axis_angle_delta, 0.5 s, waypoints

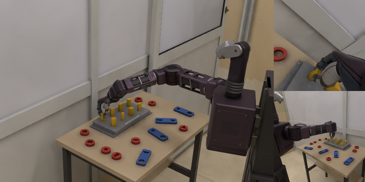R 646 -238 62, 2 1 -100, 88 -47 1, 10, tips 13 27 104, 20 49 106, 6 51 105, -9 35 47, -18 35 43. Base. Camera 111 1399 1051, 20 -87 -44, -97 -24 5

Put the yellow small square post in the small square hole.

position: 0.0 0.1 0.4; gripper: 2.0; thumb: 0.0 -0.6 0.0; index: 0.0 0.6 0.0; middle: 0.0 0.6 0.0; ring: 0.0 -0.1 0.0; little: 0.0 0.0 0.0
